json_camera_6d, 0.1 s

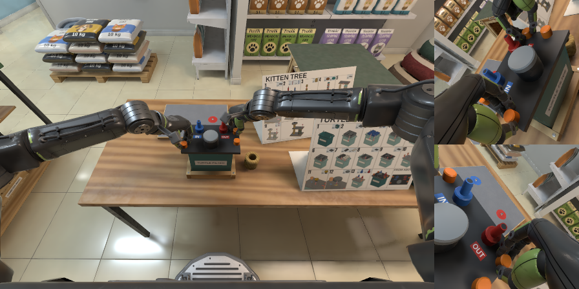R 69 -53 682, 0 62 79, -38 -73 57, 10, tips 14 32 124, 25 56 125, 4 59 125, -10 43 56, -22 42 51. L -117 -5 644, 1 62 79, -58 64 -50, 12, tips 15 -31 124, 24 -59 125, 6 -57 125, -10 -43 56, -22 -41 51. Base. Head 0 52. Camera 683, 0 -61 -79
{"right": {"position": [0.069, -0.053, 0.682], "rotation": [-0.926, 0.299, -0.232, -0.378, -0.727, 0.573], "gripper": 0.010, "thumb": [0.014, 0.032, 0.124], "index": [0.025, 0.056, 0.125], "middle": [0.004, 0.059, 0.125], "ring": [-0.010, 0.043, 0.056], "little": [-0.022, 0.042, 0.051]}, "left": {"position": [-0.117, -0.005, 0.644], "rotation": [0.813, 0.453, -0.365, -0.582, 0.643, -0.499], "gripper": 0.012, "thumb": [0.015, -0.031, 0.124], "index": [0.024, -0.059, 0.125], "middle": [0.006, -0.057, 0.125], "ring": [-0.010, -0.043, 0.056], "little": [-0.022, -0.041, 0.051]}, "base": [0.000, 0.000, 0.000], "head": [0.000, 0.909]}

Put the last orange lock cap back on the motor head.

{"right": {"position": [0.070, -0.056, 0.681], "rotation": [-0.926, 0.298, -0.231, -0.377, -0.723, 0.578], "gripper": 0.000, "thumb": [0.018, 0.058, 0.113], "index": [0.021, 0.044, 0.120], "middle": [0.005, 0.046, 0.118], "ring": [-0.010, 0.043, 0.056], "little": [-0.022, 0.042, 0.052]}, "left": {"position": [-0.117, -0.008, 0.643], "rotation": [0.814, 0.452, -0.366, -0.582, 0.640, -0.502], "gripper": 0.000, "thumb": [0.018, -0.059, 0.114], "index": [0.022, -0.048, 0.121], "middle": [0.006, -0.046, 0.119], "ring": [-0.010, -0.043, 0.056], "little": [-0.022, -0.041, 0.052]}, "base": [0.000, 0.000, 0.000], "head": [0.000, 0.908]}
